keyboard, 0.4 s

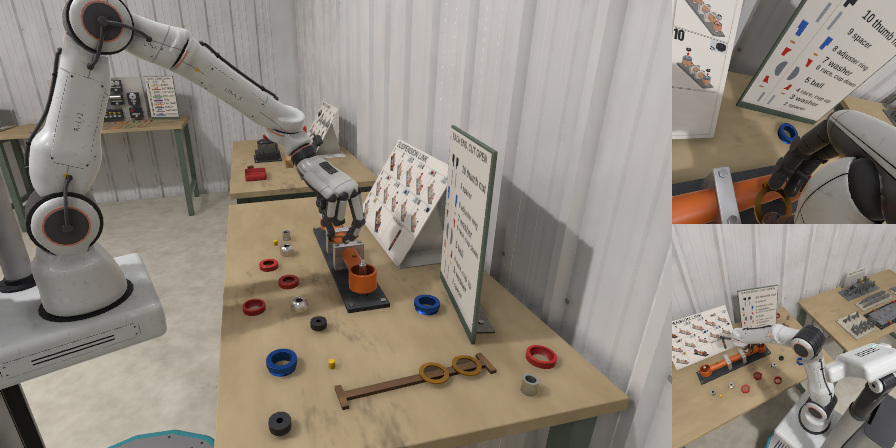R -4 414 956, -1 100 -2, 84 0 -54, 27, tips 21 43 176, 34 89 178, 9 94 179, -14 61 81, -31 59 73. Base. Camera 549, -1 38 93, 100 3 0

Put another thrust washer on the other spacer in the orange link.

> a10 r1 w108 q10 x14
